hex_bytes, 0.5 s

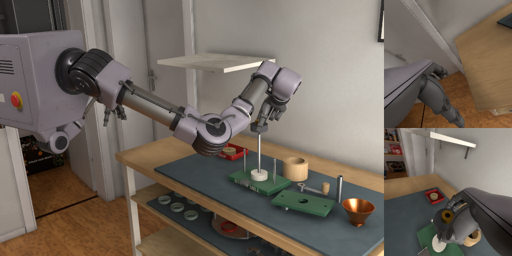R 215 405 1275, -39 91 12, 26 -2 97, 50, tips 15 13 124, 23 79 126, 5 78 125, -12 43 56, -28 40 51. L -385 491 1715, 0 100 0, -57 0 -82, 96, tips 15 12 123, 26 -105 124, 5 -106 125, -16 -106 122, -40 -102 103. Base. Camera 641, -2 30 95, 100 5 0

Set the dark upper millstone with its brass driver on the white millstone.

7C27FF8957F97EA801A138017F580C800800800800800800800800800800800800800800800800800800000800800800800800800800800800800800800800800800800800800
